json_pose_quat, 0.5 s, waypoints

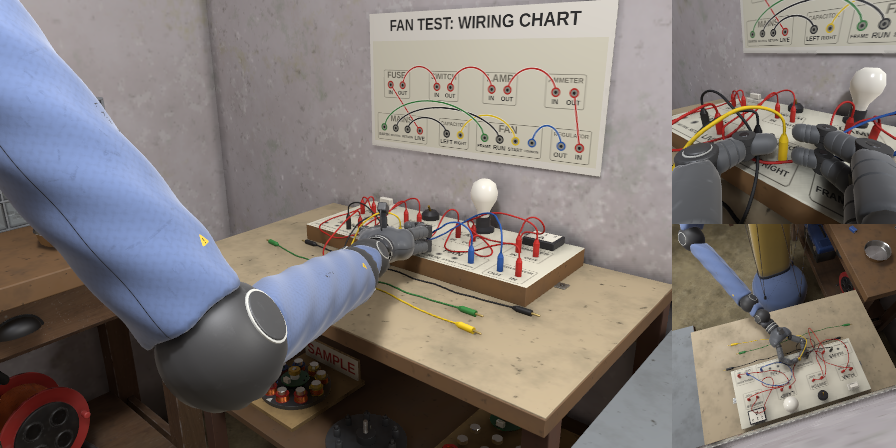R 941 -278 66, 94 31 -14, 31 -95 0, 16, tips 0 -19 159, 15 18 160, -15 20 161. Base. Camera -93 -909 496, 75 58 -32, 60 -80 -4
{"arm": {"position": [0.941, -0.278, 0.066], "rotation": [0.105, -0.746, -0.118, -0.647], "gripper": 0.016, "thumb": [0.000, -0.019, 0.159], "index": [0.015, 0.018, 0.160], "middle": [-0.015, 0.020, 0.161]}, "base": [0.000, 0.000, 0.000]}

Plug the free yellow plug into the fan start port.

{"arm": {"position": [0.891, -0.319, 0.090], "rotation": [0.101, -0.768, -0.126, -0.619], "gripper": 0.021, "thumb": [0.000, -0.024, 0.159], "index": [0.015, 0.023, 0.160], "middle": [-0.015, 0.023, 0.160]}}
